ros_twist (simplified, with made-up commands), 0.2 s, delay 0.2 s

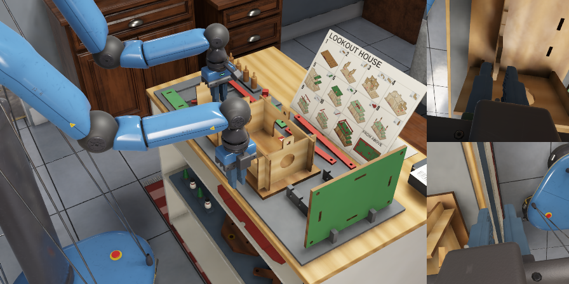R 571 -116 146, 0 0 -100, -84 -54 0, 17. L 519 246 150, 0 -1 -100, 86 51 0, 16. Base. Camera 578 -1037 1063, -5 76 -65, 100 3 -5

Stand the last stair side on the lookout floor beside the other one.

right_twist: {linear: {x: 0.000, y: 0.000, z: 0.000}, angular: {x: 0.00, y: 0.00, z: 0.00}}
right_gripper: {position: 0.017}
left_twist: {linear: {x: -0.027, y: 0.067, z: -0.001}, angular: {x: 0.03, y: 0.02, z: -0.70}}
left_gripper: {position: 0.026}
cmd_vel: {linear: {x: 0.000, y: 0.000}, angular: {z: 0.00}}
